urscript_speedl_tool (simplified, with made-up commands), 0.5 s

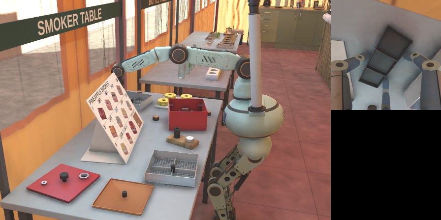R -250 766 1891, 0 100 0, 50 0 87, 90, tips 0 -53 147, 46 26 147, -46 27 147. Base. Camera 785, 1 37 93, 100 -2 0

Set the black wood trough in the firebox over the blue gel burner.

speedl(in_tool([0.000, 0.000, 0.004, 0.00, 0.00, 0.00]), a=5)
rq_move(110)
set_thumb([0.000, 0.010, 0.000])
set_index([-0.009, -0.006, 0.000])
set_middle([0.009, -0.004, 0.000])
set_base([0.000, 0.000, 0.000])
